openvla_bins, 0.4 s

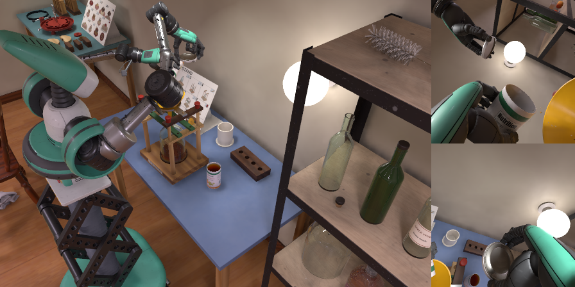R -108 -343 1463, 2 77 64, 95 -21 23, 64, tips 15 8 124, 23 88 125, 6 87 126, -10 43 56, -22 42 51. L -195 -327 1636, 71 38 60, -69 20 69, 58, tips 17 -14 124, 20 -87 127, 4 -87 126, -13 -86 122, -28 -86 110. Base. Camera 2045, 1 -75 -66

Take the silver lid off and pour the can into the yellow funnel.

128 128 128 128 128 128 130 128 128 128 128 128 128 128 128 128 128 128 128 128 128 128 135 115 142 79 118 139 114 128 128 128 128 128 128 128 128 128 128 128 128 128 128 128 128 128 128
